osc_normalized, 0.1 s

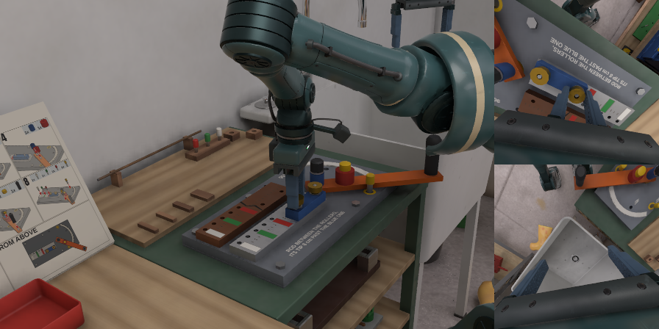R 481 1 264, 0 0 -100, 0 100 0, 110. L 236 385 56, 0 -1 -100, -81 59 -1, 27. Base. Camera -681 700 581, 88 -21 -42, -26 -97 -5

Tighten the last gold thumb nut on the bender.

[0.000, 0.000, 0.000, 0.000, 0.000, 0.000, -1.00, 0.001, 0.002, -0.001, 0.007, -0.002, -0.351, 1.00, 0.000, 0.000, 0.000]
